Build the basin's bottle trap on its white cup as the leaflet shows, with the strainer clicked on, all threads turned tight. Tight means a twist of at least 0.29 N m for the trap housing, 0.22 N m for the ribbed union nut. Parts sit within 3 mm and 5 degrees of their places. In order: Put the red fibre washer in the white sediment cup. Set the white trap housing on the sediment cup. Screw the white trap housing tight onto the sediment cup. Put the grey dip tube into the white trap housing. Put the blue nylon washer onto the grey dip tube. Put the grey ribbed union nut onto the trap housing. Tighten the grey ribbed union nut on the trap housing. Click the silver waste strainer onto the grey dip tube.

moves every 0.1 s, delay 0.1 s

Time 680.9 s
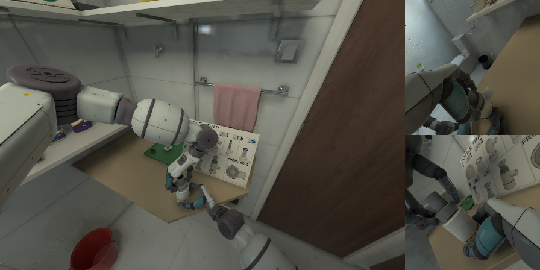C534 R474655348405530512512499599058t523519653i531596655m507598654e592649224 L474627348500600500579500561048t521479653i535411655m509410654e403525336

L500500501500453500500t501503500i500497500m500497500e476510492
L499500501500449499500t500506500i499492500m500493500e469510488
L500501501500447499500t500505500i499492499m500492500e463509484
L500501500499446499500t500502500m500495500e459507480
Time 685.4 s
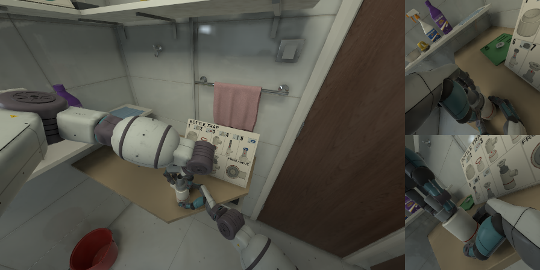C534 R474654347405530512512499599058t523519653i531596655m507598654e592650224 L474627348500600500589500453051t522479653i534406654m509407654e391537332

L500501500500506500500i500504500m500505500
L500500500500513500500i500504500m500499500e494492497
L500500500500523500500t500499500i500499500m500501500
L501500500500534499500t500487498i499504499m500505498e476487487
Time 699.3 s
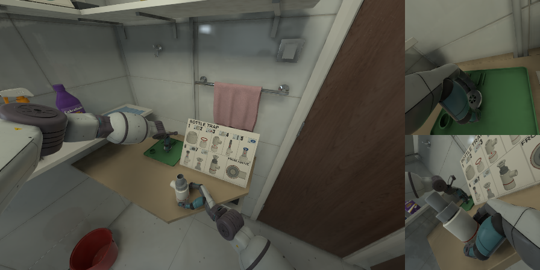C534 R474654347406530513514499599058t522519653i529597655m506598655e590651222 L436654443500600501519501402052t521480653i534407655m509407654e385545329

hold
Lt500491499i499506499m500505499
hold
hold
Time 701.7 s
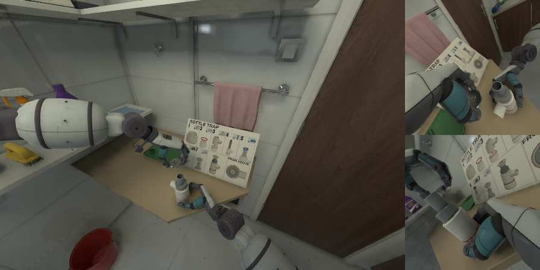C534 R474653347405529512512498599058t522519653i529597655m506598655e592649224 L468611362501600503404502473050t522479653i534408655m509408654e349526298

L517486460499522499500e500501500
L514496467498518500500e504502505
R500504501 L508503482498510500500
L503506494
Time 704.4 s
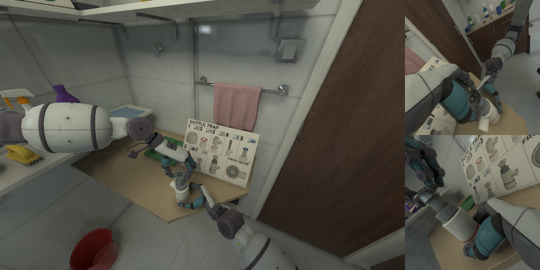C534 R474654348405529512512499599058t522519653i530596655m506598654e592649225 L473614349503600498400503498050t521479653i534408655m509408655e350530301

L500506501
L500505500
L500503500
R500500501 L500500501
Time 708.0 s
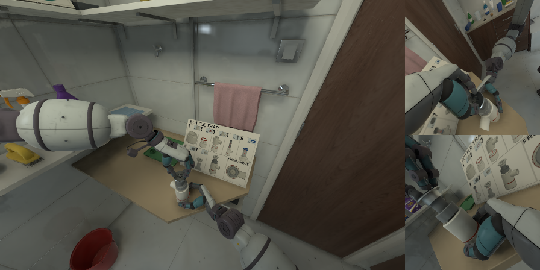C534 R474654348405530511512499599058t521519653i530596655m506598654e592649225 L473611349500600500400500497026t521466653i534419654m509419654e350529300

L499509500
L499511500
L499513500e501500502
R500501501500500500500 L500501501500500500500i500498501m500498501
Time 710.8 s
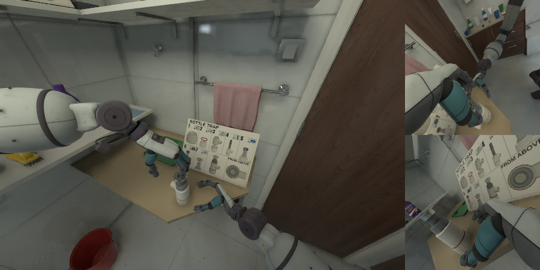C534 R494649345405530511512499599100t521498653i530618655m506618655e612639222 L467593335500600500400500497075t521489653i534394655m509394655e340527287

hold
hold
hold
hold
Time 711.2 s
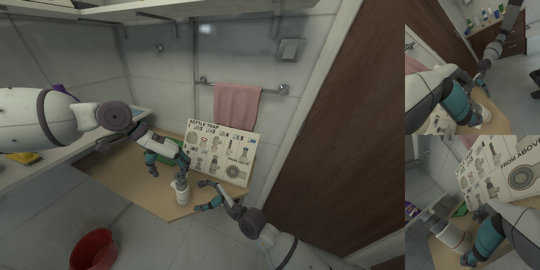C534 R494649345405530511512499599100t521498653i530618655m506618655e613639223 L467593335500600500400500497075t521489653i534394655m509394655e340527287

hold
hold
hold
hold
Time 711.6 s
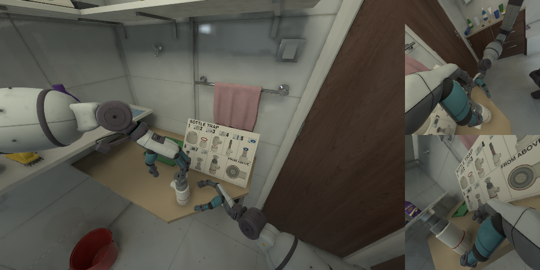C534 R494649345405530511512499599100t521498653i530618655m506618655e613639223 L467593335500600500400500497075t521489653i534394655m509394655e340527287

done
